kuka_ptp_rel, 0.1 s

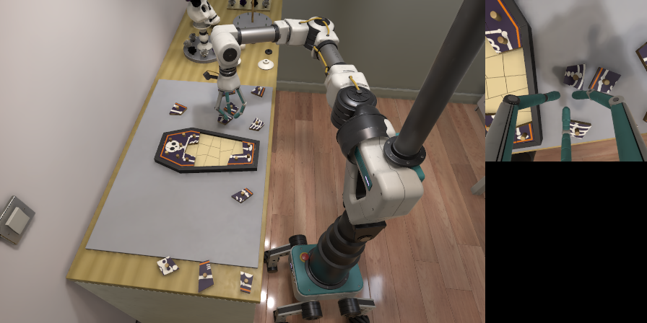R joints 94 93 -83 108 -88 96 -23, 392 -466 69, 0 1 -100, -78 -62 0, 26, tips 0 -19 200, 17 10 200, -17 10 200. Torso joints 291. Base. Camera 404 399 920, -4 -59 -80, -100 8 -1

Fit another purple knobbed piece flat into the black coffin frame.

PTP_REL {A1 0.48, A2 0.80, A3 -0.44, A4 -3.66, A5 -0.51, A6 -0.22, A7 -1.60}
GRIP(25.7)
